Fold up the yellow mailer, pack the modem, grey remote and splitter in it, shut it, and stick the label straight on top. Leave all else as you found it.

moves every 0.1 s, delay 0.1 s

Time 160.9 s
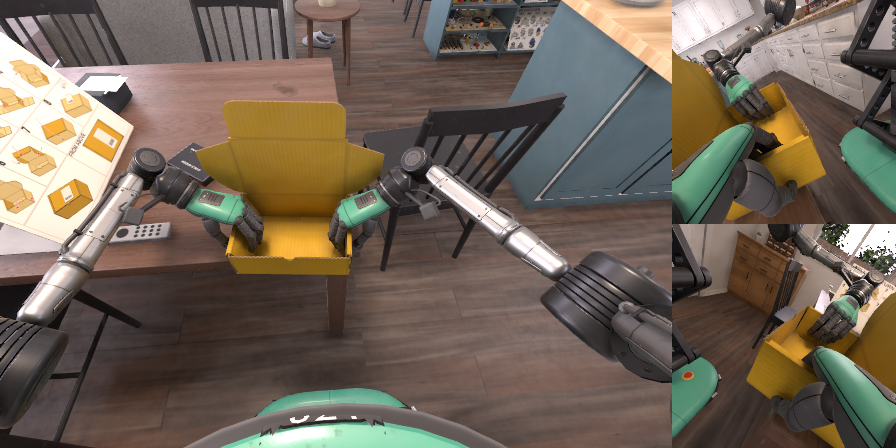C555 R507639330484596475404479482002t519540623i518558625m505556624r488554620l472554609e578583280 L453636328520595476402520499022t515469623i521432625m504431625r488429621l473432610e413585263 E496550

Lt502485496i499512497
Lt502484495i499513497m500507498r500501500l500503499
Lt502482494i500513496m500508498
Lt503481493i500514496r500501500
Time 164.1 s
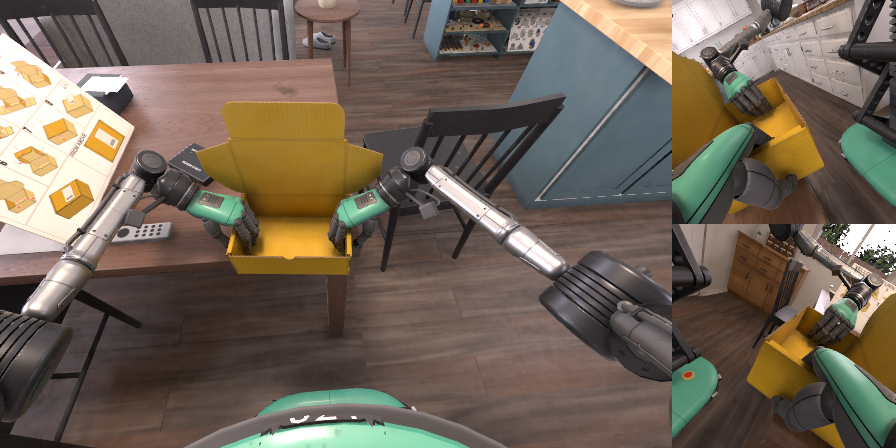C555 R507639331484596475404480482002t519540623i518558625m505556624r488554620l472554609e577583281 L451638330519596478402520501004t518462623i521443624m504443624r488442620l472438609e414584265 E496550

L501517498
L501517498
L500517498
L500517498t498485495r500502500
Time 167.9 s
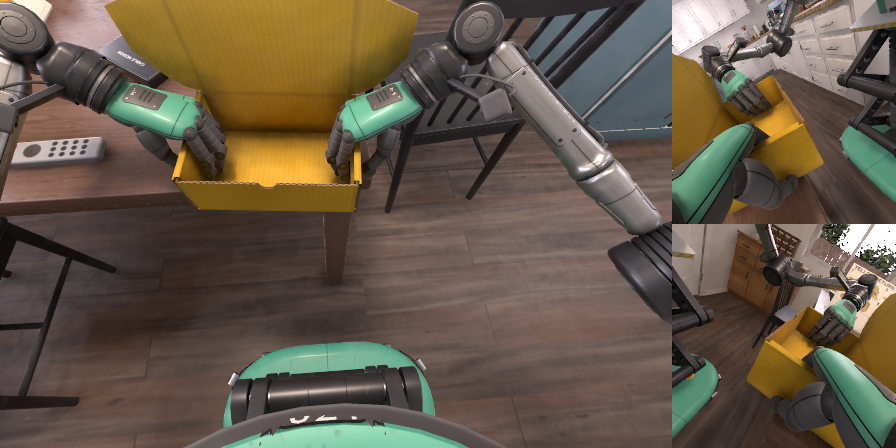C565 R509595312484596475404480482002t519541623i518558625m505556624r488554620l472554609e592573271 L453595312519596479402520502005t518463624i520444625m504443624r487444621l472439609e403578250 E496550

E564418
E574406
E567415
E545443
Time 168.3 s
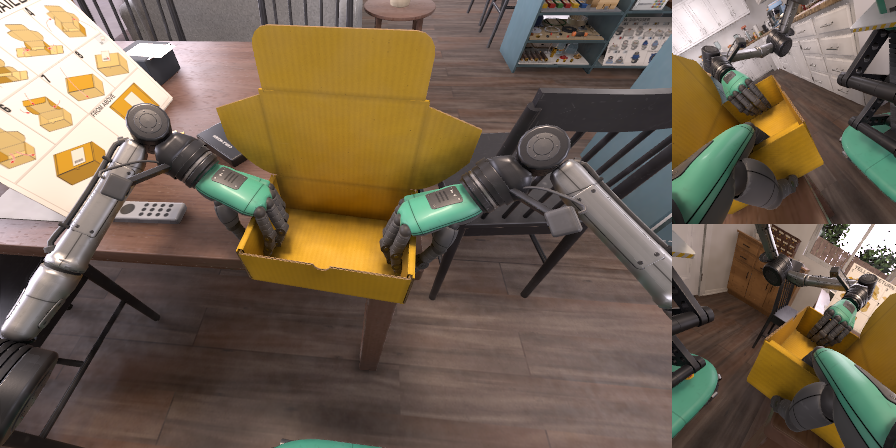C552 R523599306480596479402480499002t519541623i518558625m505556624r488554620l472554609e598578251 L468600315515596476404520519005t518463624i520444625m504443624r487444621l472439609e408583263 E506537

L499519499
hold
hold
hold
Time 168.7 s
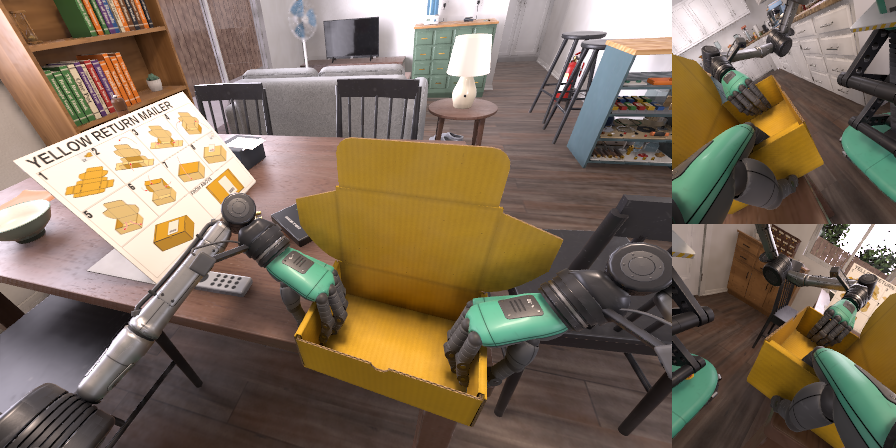C537 R538605297476596483404480518002t519541623i518558625m505556624r488554620l472554609e601584229 L485606317510596474409520537005t518463624i520444625m504443624r487444621l472439609e417589277 E518522

hold
hold
R499507499496505500500 L499511500e496499499
R499499501495508500500t500525488i502483493m500494498l501500500 L500504503e494493503
R502498509496507501500t500522490i502485494m500494498 L502503509495496501500e499494505
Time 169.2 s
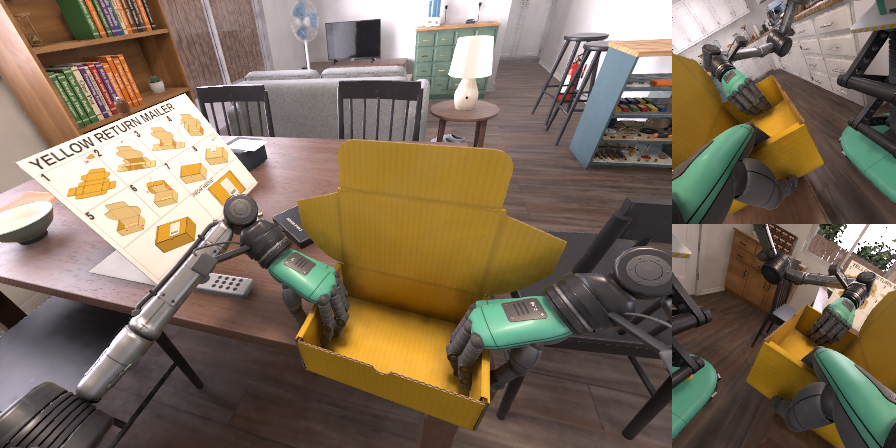C537 R538604296477596482404481522002t519540623i518558625m505556624r488554620l472554609e601584228 L486605316509596473409519537005t518463624i520443625m504443624r487444621l472439609e416588277 E518522

R506499518t500520491i502487495m500495498r500499500 L504504514496495500500e505496506
R508501522t499518492i501488496m500496498 L506505517497495499500
R508502523499502501500t499518493i500489496 L506505518498495499500
R508502523499503501500t499517493i500490496l501500500 L505505518498495499500r501502499
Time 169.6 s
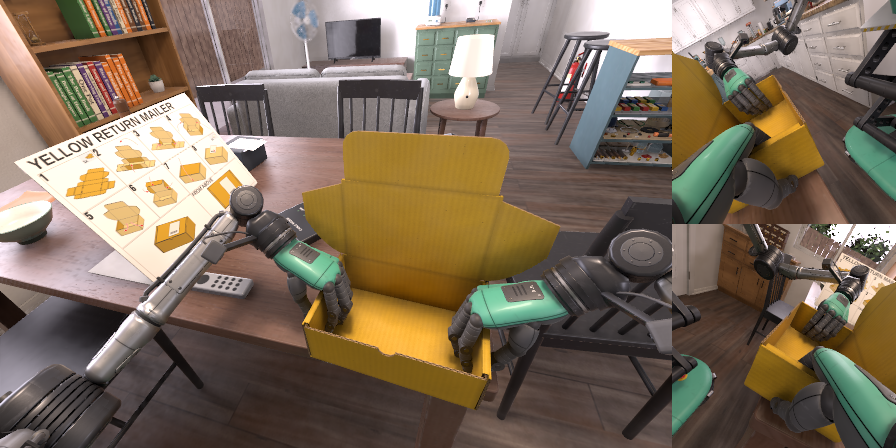C537 R540604303476595481405482525003t518538623i521558625m504556625r487555621l472555609e600582231 L488605322510596472408519534005t518463624i520443625m504443624r487443621l472439609e417585280 E518522

R509502523t500517494i500491497m500497499 L505505518498494499500
R509503523i500492497 L505505518499494499500
R508503521t500513495i500494498m500498499 L505505516499495499500t499488496i500504498r500501500
R506503513t500505498i500498499m500499499r500499500l500499500 L502505511t500496499i500501500m500501500
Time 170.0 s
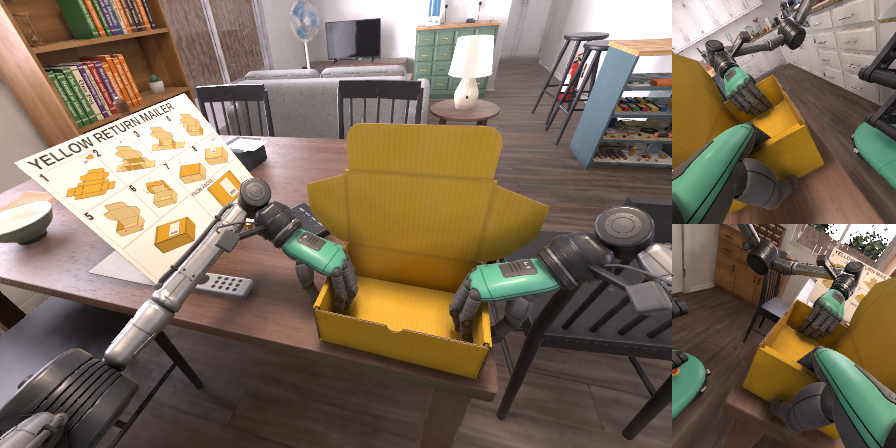C537 R543604313477595481405482526004t518537624i521557625m504557625r487556621l472556609e597580239 L490605329511596473406519530005t518463624i520443625m504443624r488444621l472439609e422584284 E518522

Rt500500499i500501500m500500499r500501500l500500499 Lt500501500i500499500m500499500r500499500l500499500
Rt500499500i500502500m500501500l500501500 L499504501t500501500i500499500m500499500l500498500
Rt500499500i500502500m500502500r500502500l500502500 Lt500502500i500498500m500498500r500498500l500498500
Rt500499500i500503500m500503500r500503500l500502500 Lt500502500i500498500m500497500r500497500l500497500
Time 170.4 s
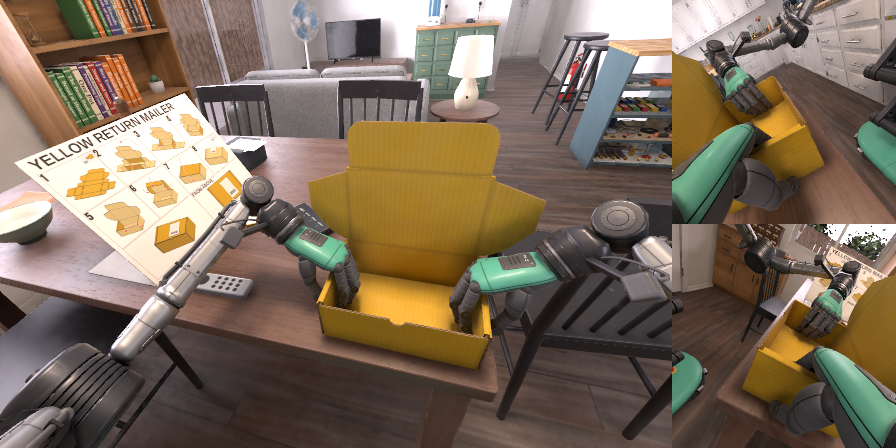C537 R544604315476595481405482526008t518535624i521558625m504557624r487557621l472557609e595579242 L491605331512596473406519529009t518465624i521442625m504442624r488442621l472437609e423583285 E518522

Rt500495500i500506500m500506500r500507500l500506500 Lt499506500i500494500m500494500r500492500l499495500
R501503500499502501500t499489500i500511500m500511501r500509500l501516500 Lt498511500i500489500m500489501r500487500l500489500
Rt498489500i500510500m500510501r500510500l502517499 Lt498510500l501490500
Rm500507500r500508500l502514499 Lt498506500i500494500l500491500
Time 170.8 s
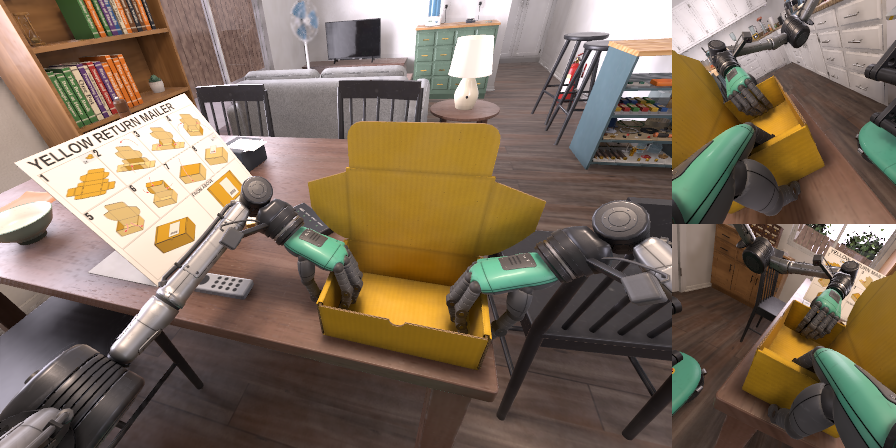C537 R544604315476595482406481527020t517530624i521565625m504564625r487563621l472565609e595579241 L491605331512596473406520528021t517471624i521435625m504435624r488434622l472431609e423583285 E518522

Rm500503500r500505500l502509499 Li500497500m500497500l501495500
Rt499499500
R500501499l501502500 L499502500499499500500t499501500
R499489497502502500500 L500490498502497499500l500501500
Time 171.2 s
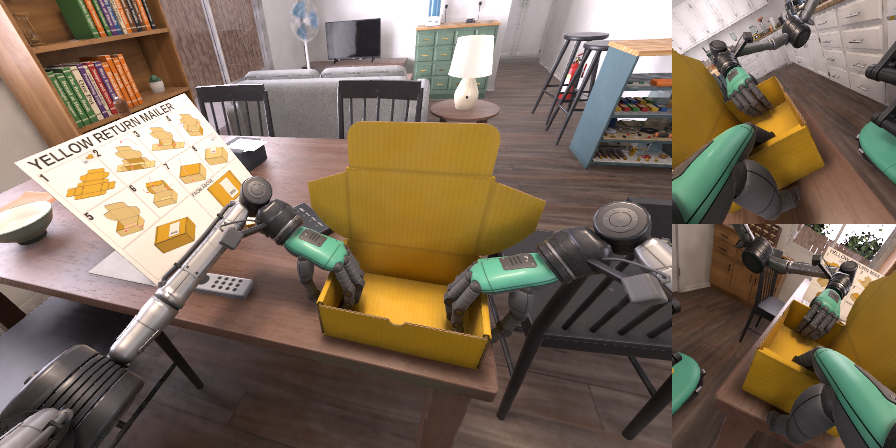C537 R544604315476595482406481528034t516522624i521571625m504571625r487572622l474580608e596579241 L491605331513596473406520528033t516477624i521429625m504429625r488428622l473421609e423583285 E518522

R497475495506504499500l501499500 L500476495506495498500l500502500
R495464493508508498500l500496500 L498465492508491497500l499504500
R498461491508513498500l499495501 L496462492507487496500
R510464490508515499500l499496501 L491468496506484496500l500503500
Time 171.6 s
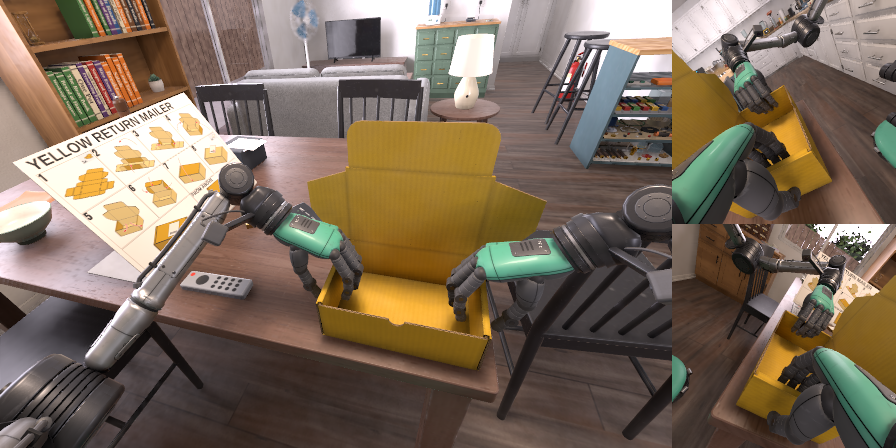C537 R543595314477597490407481532034t515522624i521571625m504571625r487572622l474579608e599578237 L491596329517597482405521522034t515478624i521429625m504428625r488428622l473423609e418583282 E518522

R522470488507515500500l499497501 L485476501505483497500
R535479486504513500500 L478483505503482499500l500501500
R543485484502511499500 L473489508501482500500
R546488484502510499500 L471492510501482500500
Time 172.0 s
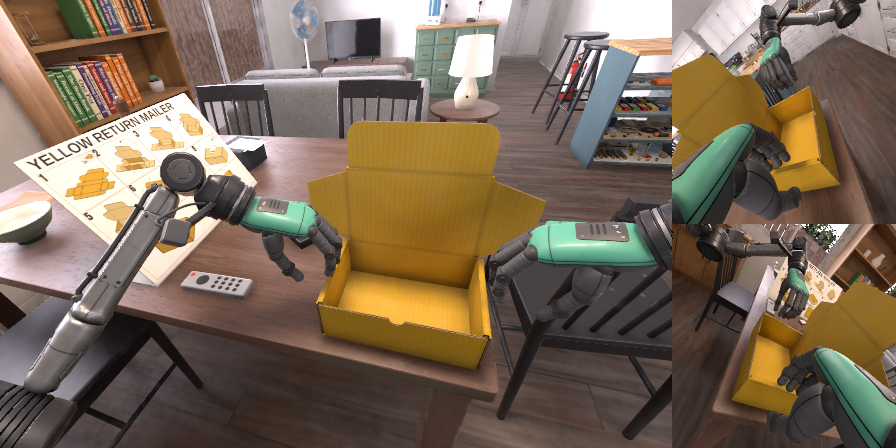C537 R555581309478597506417478552034t515522624i521571625m504571625r487572622l473574610e608576226 L483583330524597496403523496034t515478624i521429625m504428625r488428622l473426609e408583276 E518522

R547489484501509499500 L470493511501482500500
R547489484501509499500e517483465 L470493511501482500500
R543490485501509499500 L470493511502482500500
R527494490501506499500 L470493510502482500500
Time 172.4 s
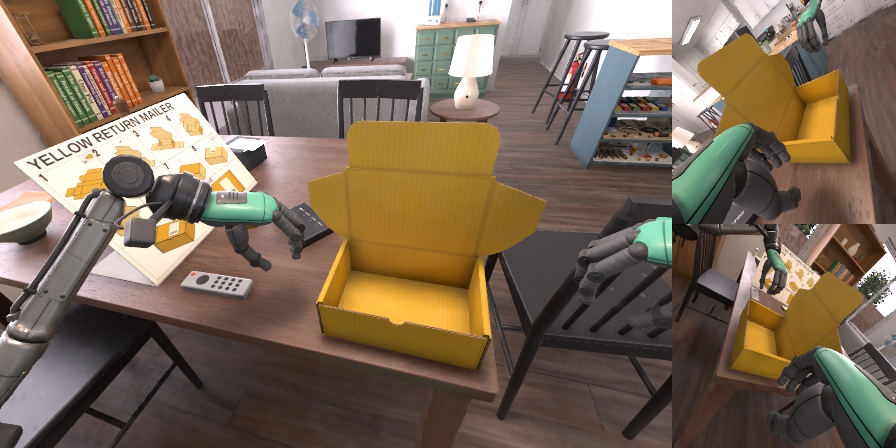C537 R573576303480597511424477561034t515522624i521571625m504571625r487572622l473574610e616570210 L472580335524597503407524473034t515478624i521429625m504428625r488428622l472426609e400581268 E518522

R509498497 L472494510501483500500
L483497506500490500500
L494499503
L500500500500499501500
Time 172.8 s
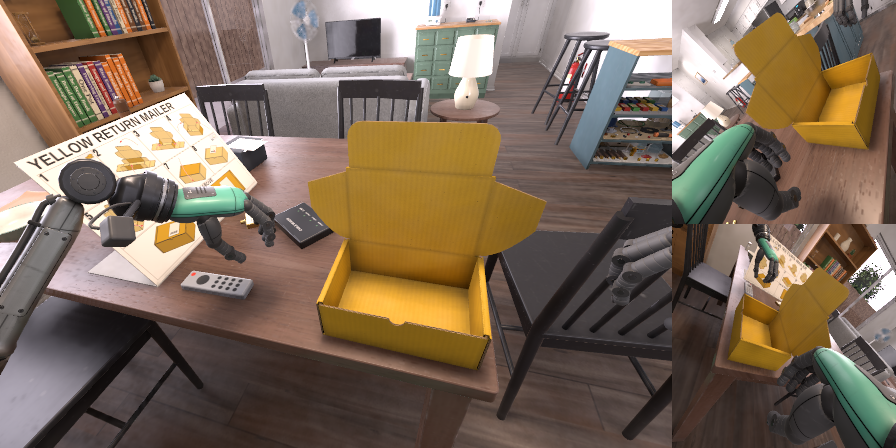C537 R580574300481597513428477565034t515522624i521571625m504571625r487572622l473574610e618567205 L461578339523597510415525453034t515478624i521429625m504428625r488428622l472426609e396581262 E518522

hold
hold
hold
R500500500 Lt500507501i500491500m500496500r500499500
L500500500t499526501i501472498m500482500r499489500l499496500
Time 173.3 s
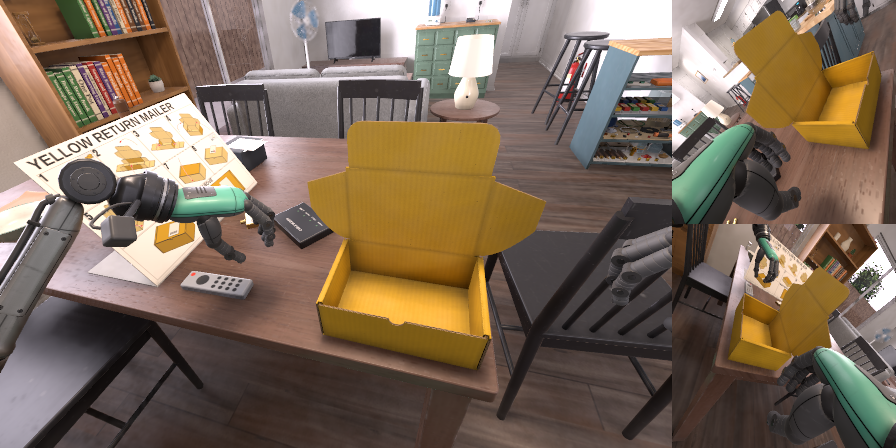C537 R580575301481597513428477565034t515522624i521571625m504571625r487572622l473574610e618567205 L461578339522597511416524452034t515478624i521429625m504428625r488428622l472426609e395581262 E518522

Lt499543493i500454489m500463495r500474499l498483498
Lt500548482i500457485m500456488r500456491l497468491
Lt500533482m500463485r501458486l497459479
Lt499517487i500486490r500472488l497468478
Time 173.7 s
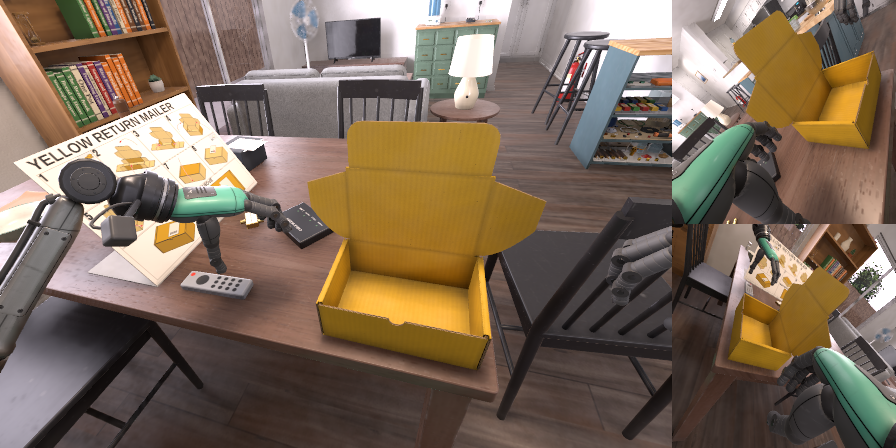C537 R580575301481597513428477565034t515522624i521571625m504571625r487572622l473574610e618567205 L461578339522597510416524452096t515519619i521385616m504393621r487401620l470408607e395581262 E518522

Lt500508493i500493495m500489493r500488493l500482484
Lt501502497r500493494l501493492
L501501503t501497502i500502502m500502502r500503503l503502502
L505504520499499502500t500491507i500509507m500509508r500510508l503508509
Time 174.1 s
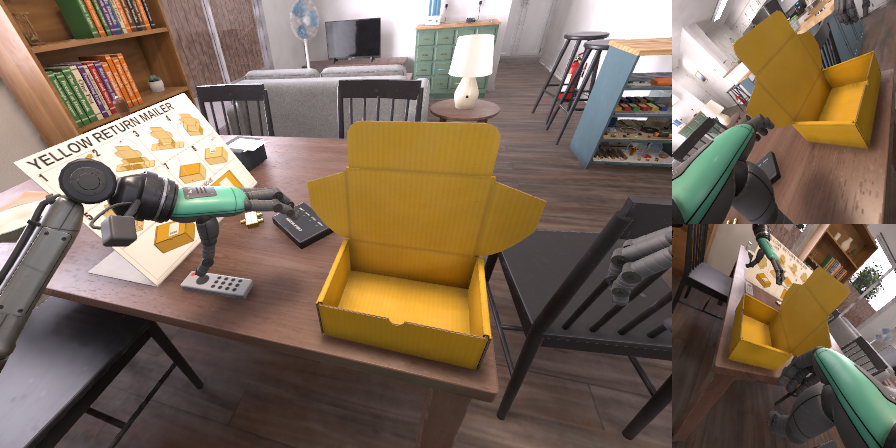C537 R580575301481597513428477565034t515522624i521571625m504571625r487572622l473574610e618567205 L461578339522597511416524452096t515536607i521370607m504371609r488373607l469376584e395581262 E518522

L509507538497497505500t500489509i500513510m500511509r500511509l502511511e513489533
L511508547497497506500t500490508i500512509m500511509r500506504l501505505
L512509548497497505500t500493505i500504503m500505503r500504503l500504504
L511508547498496505500t500495503i500504503m500504503r500503502
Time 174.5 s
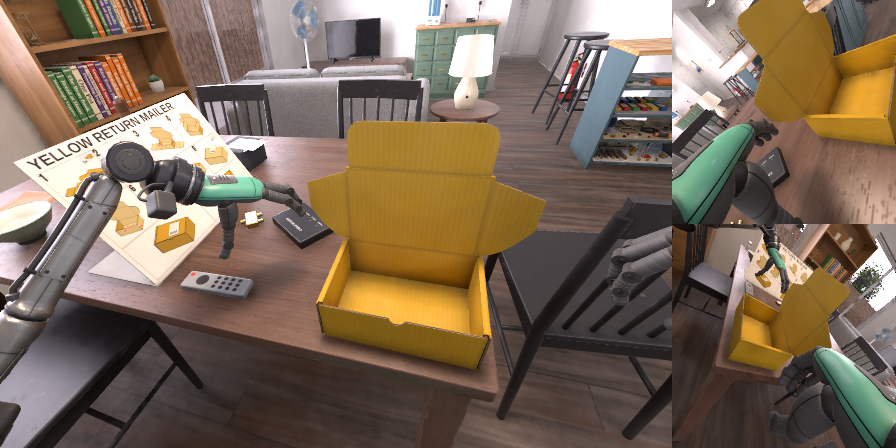C537 R580575301481597513428477565034t515522624i521571625m504571625r487572622l473574610e618567205 L463580350517598508416519450096t515527614i521381615m504380617r488382615l472385595e400577274 E518522

L512508547498496505500t500499501i500502501m500502500
L512508547498496506500t500493502i500510504m500506502
L512509548497496506500t500503498i500501500m500501500
L512509548498496506500t500499501m500499500
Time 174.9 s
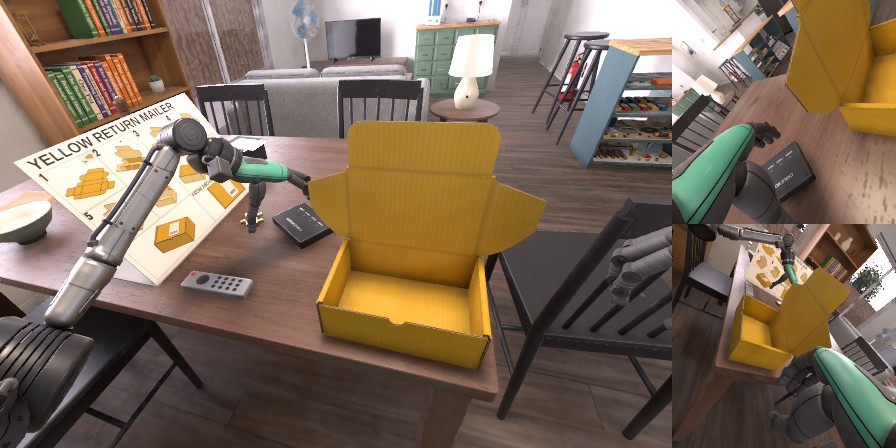C537 R580575300481597513428477565034t515522624i521571625m504571625r487572622l473574610e618567205 L468585373508600503418508444096t515520619i521388620m504387620r488385617l472388597e414571289 E518522

L511508544498497505500t500488504i500504502m500502501
L507504527499498503500t500501500i500499500m500499500
L503501509t500496501i500503502m500502501
Lt500507497i500496498m500498499
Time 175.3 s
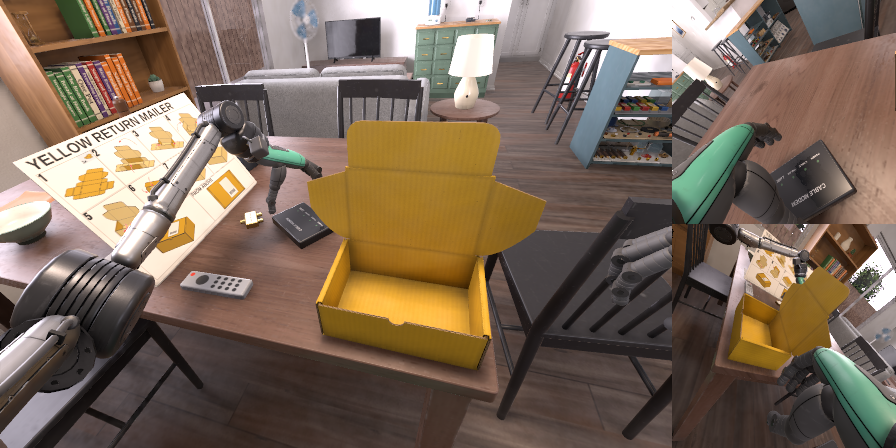C537 R579575300481597513428477565034t515522624i521571625m504571625r487572622l473574610e618567205 L472588390501600499420500440096t515513621i521390621m504388621r488385617l472388597e430560300 E518522

Li500497499
L500502500
L500513502501500501500m500499500
L499524503
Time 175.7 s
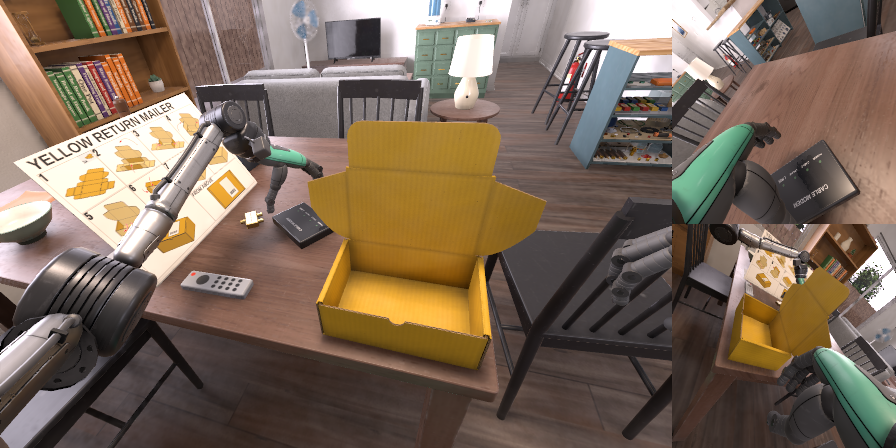C537 R580575300481597513428477565034t515522624i521571625m504571625r487572622l473574610e618567205 L472588390501600500420500440096t515520619i521386620m504386620r488385617l472388597e430561301 E518522

L499527502
L499524501
L499522501
L500520500
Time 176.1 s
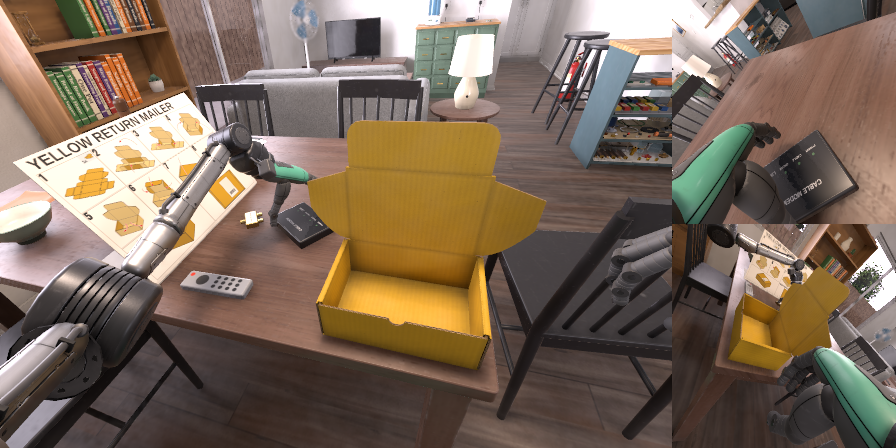C537 R580575300481597513428477565034t515522624i521571625m504571625r487572622l473574610e618567205 L472598391500600500420500440096t515520618i521386620m504385621r488385617l472388597e431564299 E518522

L500512500
L500504500
L500499500
hold
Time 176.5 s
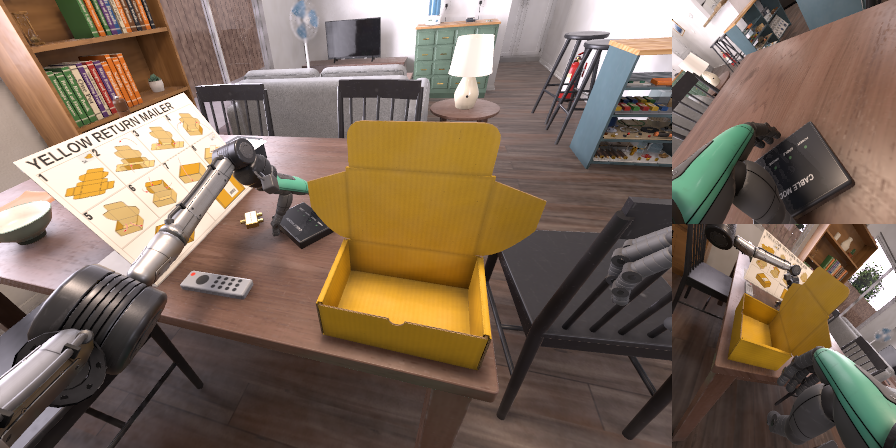C537 R580575300481597513428477565034t515522624i521571625m504571625r487572622l473574610e618567205 L471605391500600500420500440096t515520618i521386620m504386621r488385617l472388597e432566299 E518522

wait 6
L500502500
L500505500
L500506499
L500505499
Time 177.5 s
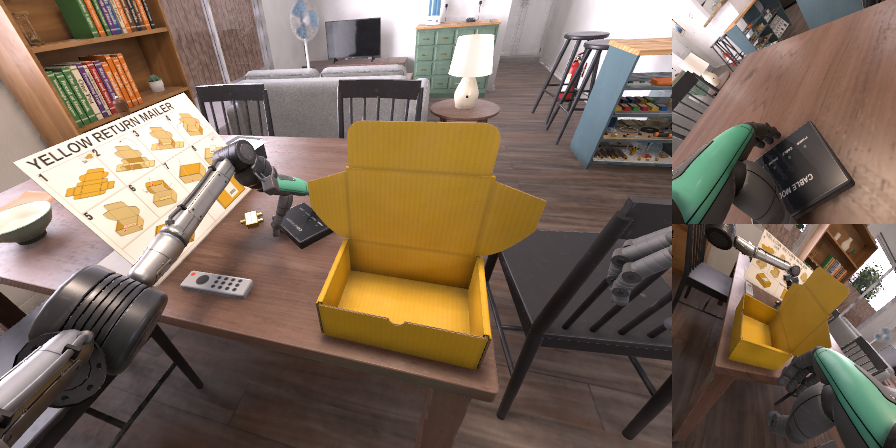C537 R580575300481597513428477565034t515522624i521571625m504571625r487572622l473574610e618567205 L471606392500600500420500440096t515520618i521386620m504386621r488385617l472388597e432566299 E518522

L500505500
L500506500
L500506500
L500499499
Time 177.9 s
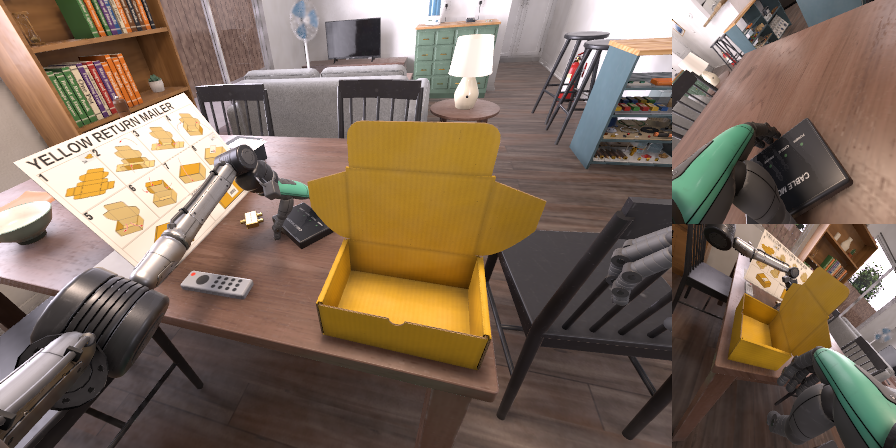C537 R580575301481597513428477565034t515522624i521571625m504571625r487572622l473574610e618567205 L471608392500600501420501440096t515520618i521386620m504386620r488385617l472388597e432567299 E518522

hold
hold
hold
hold
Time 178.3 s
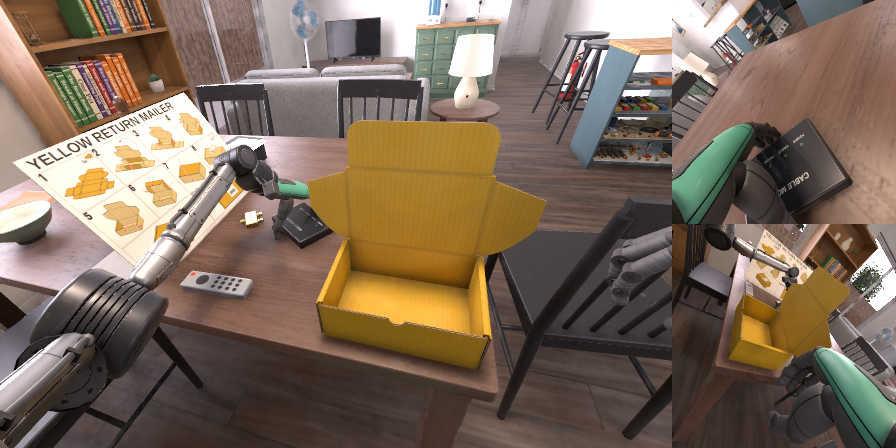C537 R580575300481597513428477565034t515522624i521571625m504571625r487572622l473574610e618567205 L471608391500600501420500440096t515520618i521386620m504385621r488385617l472388597e432567298 E518522

hold
Lt500496503i500506504m500505503r500505503l500504503
hold
L500500500t500495503i500508504m500505503r500505503l500504503
Lt500494503i500507503m500506503r500505502l500505504
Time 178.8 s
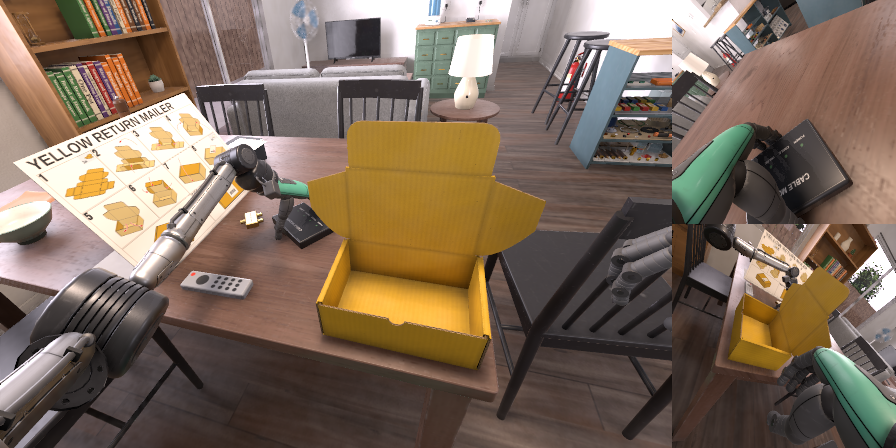C537 R580575301481597513428477565034t515522624i521571625m504571625r487572622l473574610e618567205 L471607391500600501420501440096t515518620i521390622m504387622r488389619l472391599e432567298 E518522

Lt500493503i500502501m500507503r500505502l500506504
Lm500507502r500505501
Lt500499500m500508501r500505500
Lr500505500l500503502
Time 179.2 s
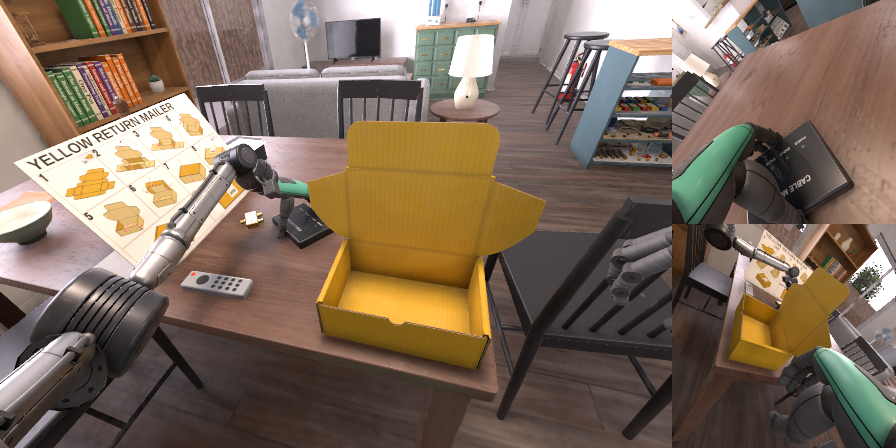C537 R580575301481597513428477565034t515522624i521571625m504571625r487572622l473574610e618567205 L472607392501600501420501440096t515512623i521393624m504390624r488396622l472397603e432567299 E518522

Lr500505500l500504502
Lt500501500m500504501r500505500
Lr500505500
Lr500501500
Ll500497498
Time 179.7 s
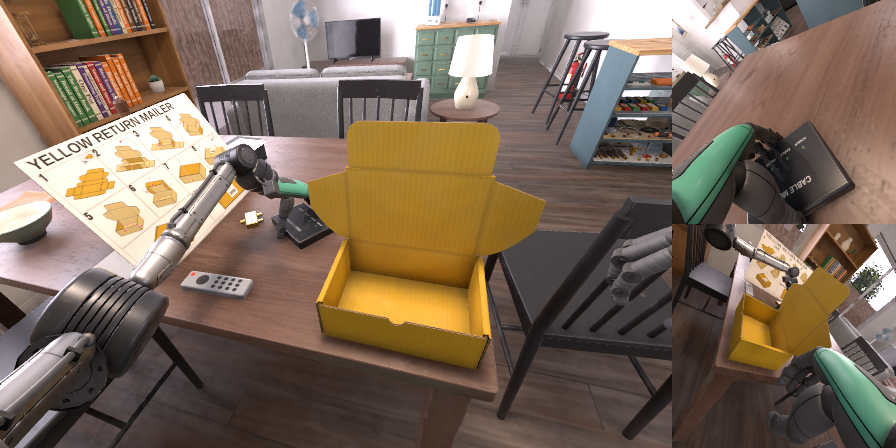C537 R580575301481597513428477565034t515522624i521571625m504571625r487572622l473574610e618567205 L472607392501600501420501440096t515514622i521393624m504392624r488402621l472402605e432567299 E518522

Lt500491503i500504502m500501501r500496500l500497499
Lt500482505i500509503m500504501
Lt500482505
Lt501492502i500506501
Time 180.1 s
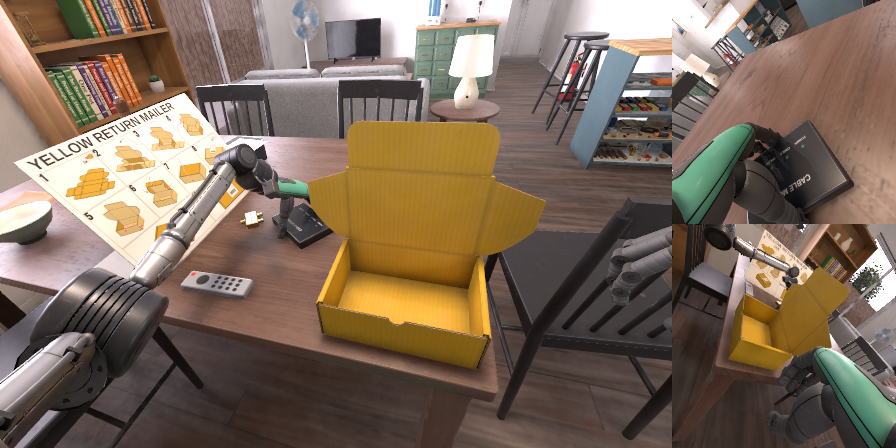C537 R580575301481597513428477565034t515522624i521571625m504571625r487572622l473574610e618567205 L472607392501600501420501440096t514510624i521394624m504392624r488398621l472399604e432567299 E518522

Li499508502m500502500
Lm500501500
Lt501491503i499506502m500499500
hold
hold
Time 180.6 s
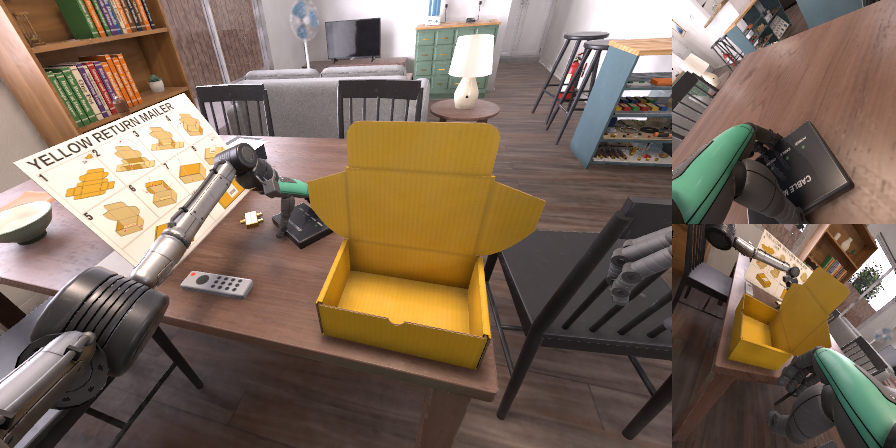C537 R580575301481597513428477565034t515522624i521571625m504571625r487572622l473574610e618567205 L472607392500600501420501440096t514513622i521394624m504394624r488398621l472399604e432566299 E518522

hold
Lt502493503i500505502
hold
hold
hold
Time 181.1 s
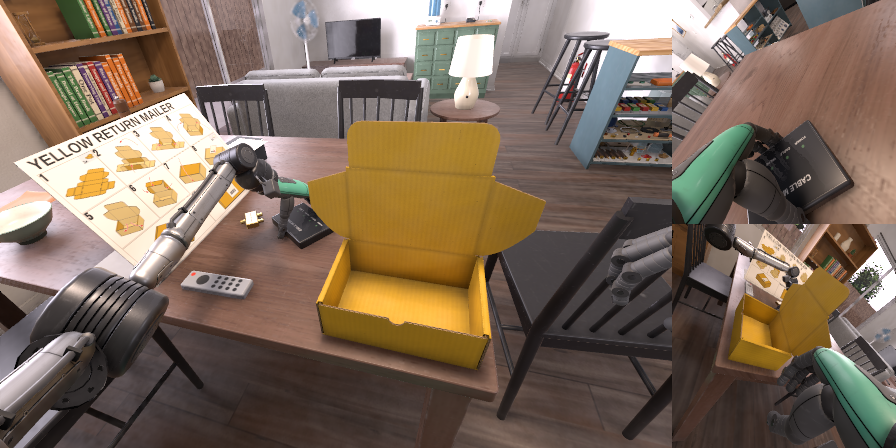C537 R580575301481597513428477565034t515522624i521571625m504571625r487572622l473574610e618567205 L472607392500600501420501440096t515512623i521394624m504393624r488398621l472399604e432566299 E518522

L499502500
L499500500
L500498500
L500497500t499495501m500501500
hold
L500497499t499492502i500508502m500503501r500502501l500502501
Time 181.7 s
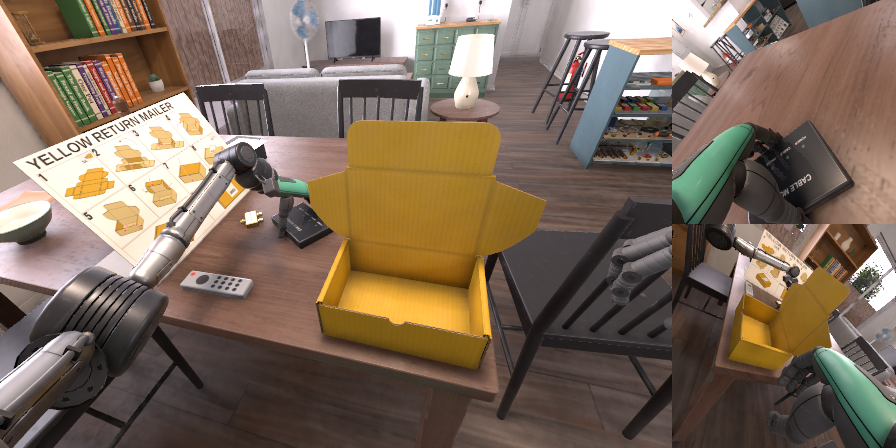C537 R580575300481597513428477565034t515522624i521571625m504571625r487572622l473574610e618567205 L471606391500600500420500440096t516511624i521394624m504393624r488398621l472399604e432566299 E518522

Lt500491502i500509502m500504501
Lt500488503i500510502m500505501l500504502
Lt501487503m500504501
L500500500t501486503i499509502m500504501
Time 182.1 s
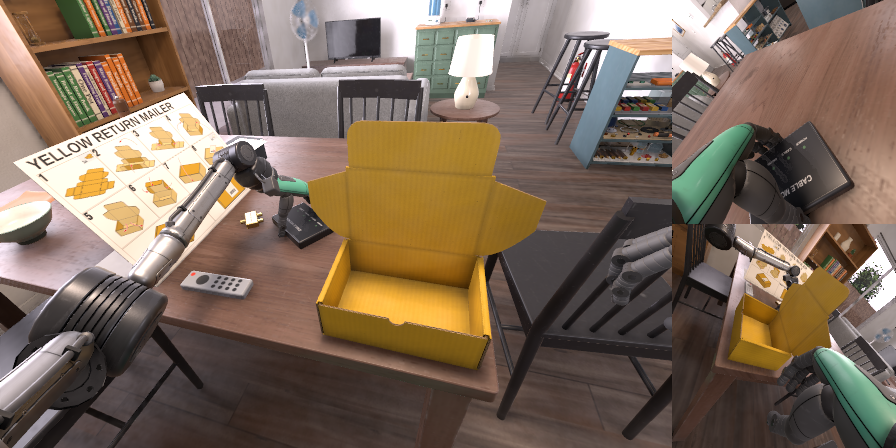C537 R580575300481597513428477565034t515522624i521571625m504571625r487572622l473574610e618567205 L471606391500600500420500440095t515508624i521399625m504397625r488399622l472401605e432566299 E518522

Lt501484503i499510502m500503500
Lt500484503
Lt500483502i500512502m500503500r500502500
Lt500482502m500504500
L500494500t500481503i500513503r500503500
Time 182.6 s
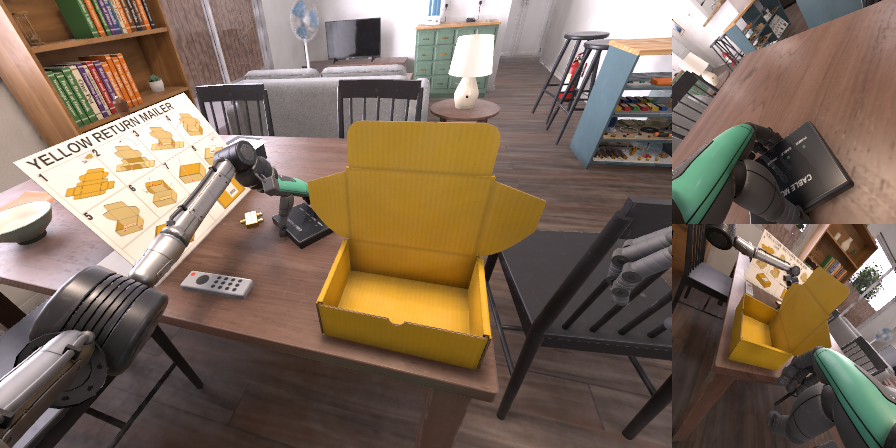C537 R580575300481597513428477565034t515522624i521571625m504571625r487572622l473574610e618567205 L471606391500600500420500440093t515506625i521399625m504399625r488399622l472403606e432566299 E518522

L500482500
L499469498501499500500t500479503i499514503m500505501r500504501
L497460495
L493464486500496500500t500477503i499515503
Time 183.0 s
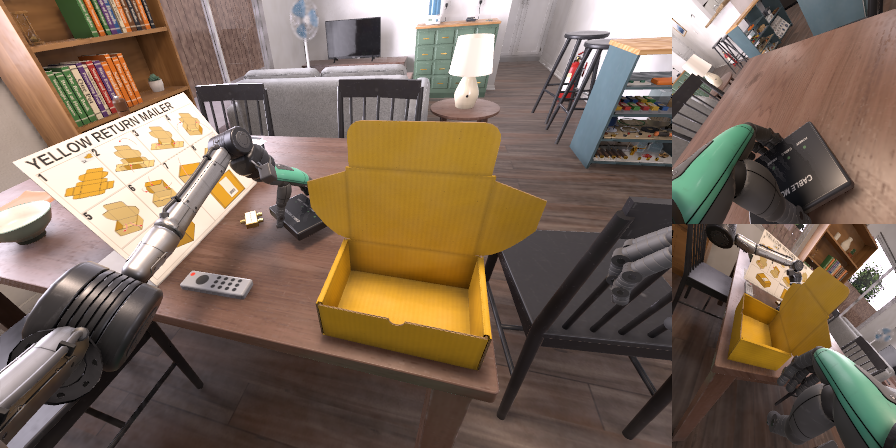C537 R580575300481597513428477565034t515522624i521571625m504571625r487572622l473574610e618567205 L471597391500600501421500439093t515507625i521399625m504399626r488399622l472403606e431565299 E518522

L488474472500492499500
L483485462499489500500
L481489458499488500500
L482491457499488499500
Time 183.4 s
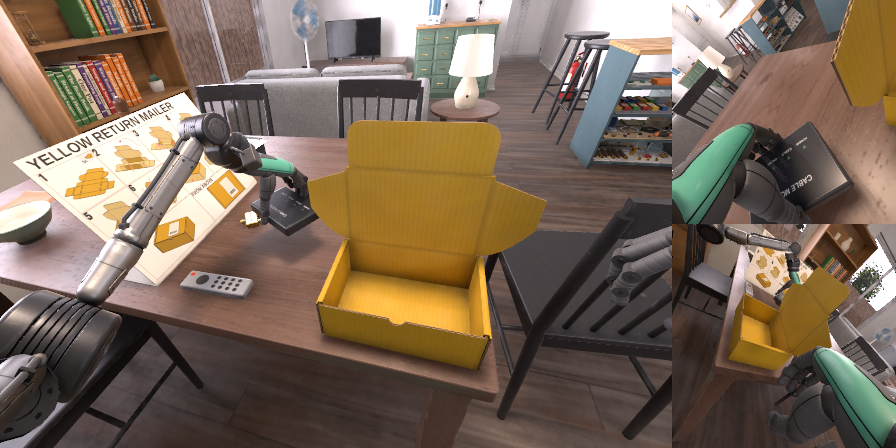C537 R580575300481597513428477565034t515522624i521571625m504571625r487572622l473574610e618567205 L466587378500600501429500430093t515507625i521398625m504399626r488399622l472403606e419569293 E518522

L484492456499488499500
L490492456499488500500
L499492456499487500500
L510492458499487500500
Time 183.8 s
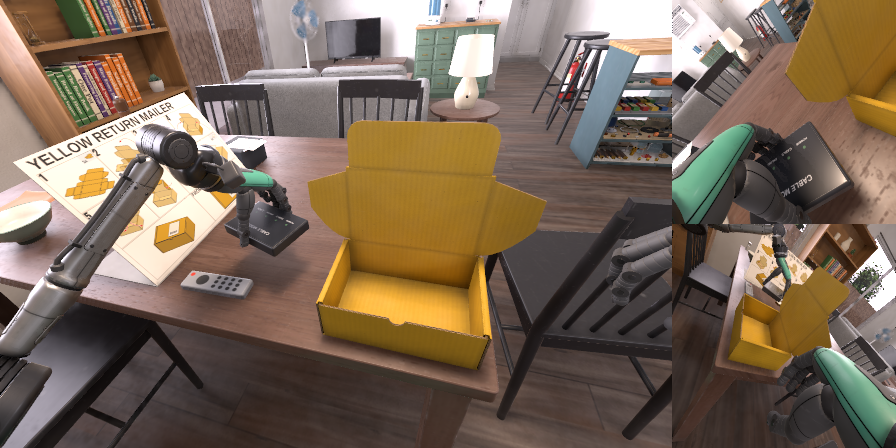C537 R580575300481597513428477565034t515522624i521571625m504571625r487572622l473574610e618567205 L461584359500600501443501418093t515507625i521398625m504399626r488400622l472403606e404573280 E518522

L521492462499488500500
L530492467499489500500
L536493472499491500500
L538493475500492500500
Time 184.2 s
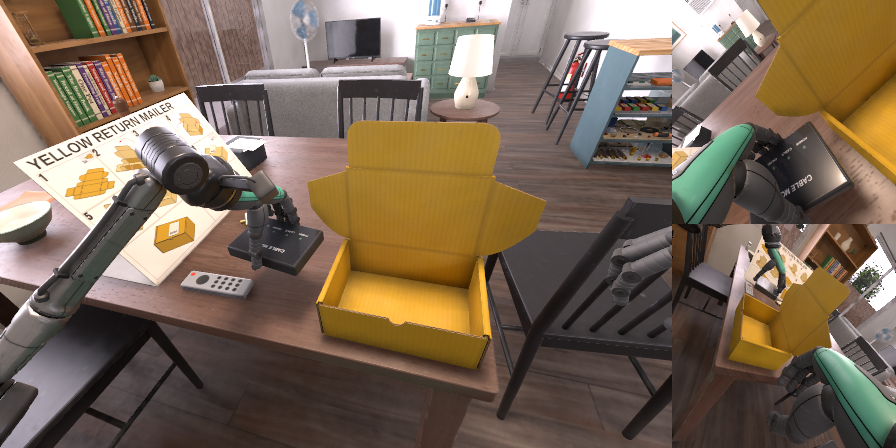C537 R580575300481597513428477565034t515522624i521571625m504571625r487572622l473574610e618567205 L471580343500600500458500409093t515507625i521398625m504399626r488400622l472403606e401575277 E518522

L539493476500492500500
L541494478499494500500
L543496481499495499500t499478502
L544498484500497499500
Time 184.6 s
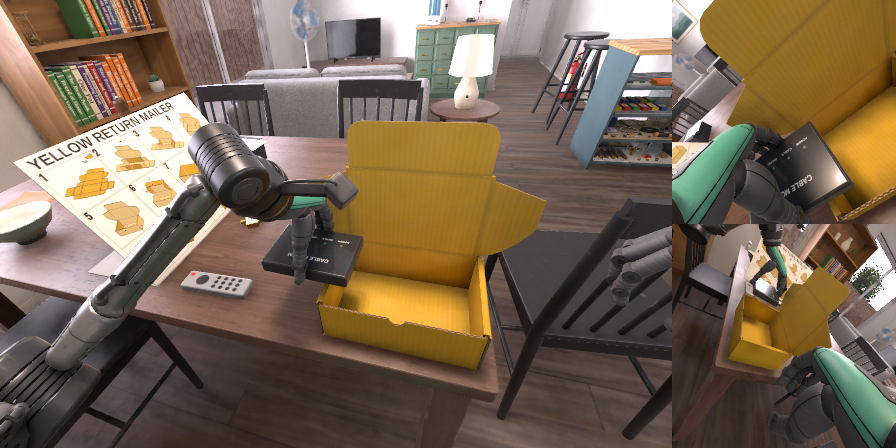C537 R580575300481597513428477565034t515522624i521571625m504571625r487572622l473574610e618567205 L488578334500600500468500405093t515507625i521398625m504399626r488400622l472403606e413577284 E518522

L544500487500498500500
L544501489
L545501491
L535501493
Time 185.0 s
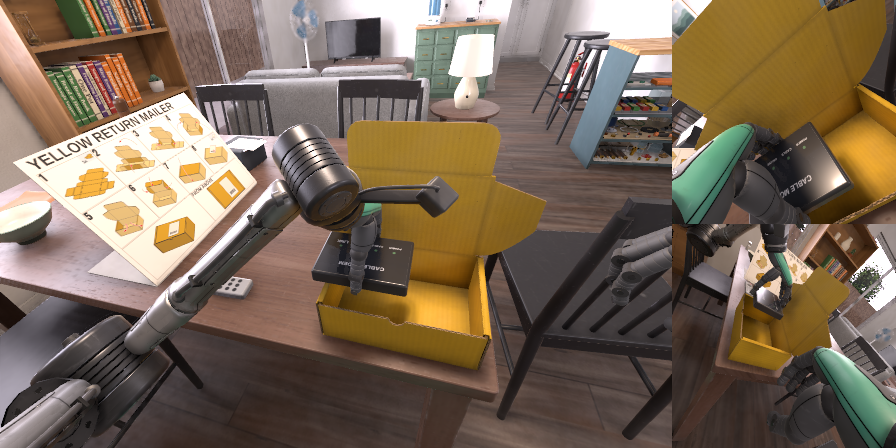C537 R580575300481597513428477565034t515522624i521571625m504571625r487572622l473574610e618567205 L505579329500600500471500404092t514506624i521399625m504399626r488400622l472403606e430579291 E518522

L516500496
L503499499
hold
hold
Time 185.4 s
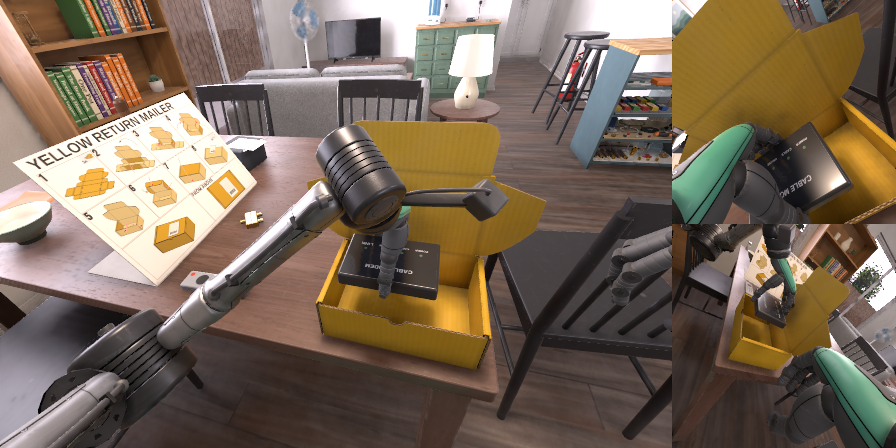C537 R580575300481597513428477565034t515522624i521571625m504571625r487572622l473574610e618567205 L514579327500600500471500404092t514506624i521399625m504399626r488400622l472403606e438579292 E518522

L499510503
L499522505
L499527504e488508492
L500527501e489507492
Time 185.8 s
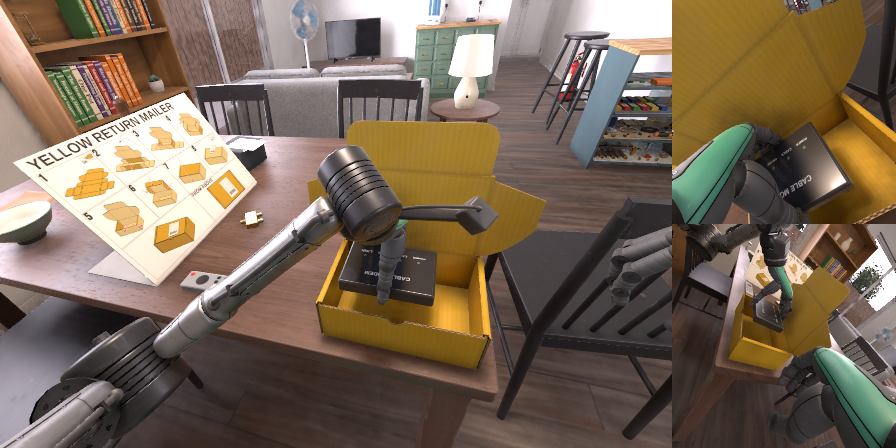C537 R580575300481597513428477565034t515522624i521571625m504571625r487572622l473574610e618567205 L514586328500600500470500404092t514506624i521399625m504399626r488400622l472403606e436580291 E518522

L500527500
L500528499
L499528500
L499526500
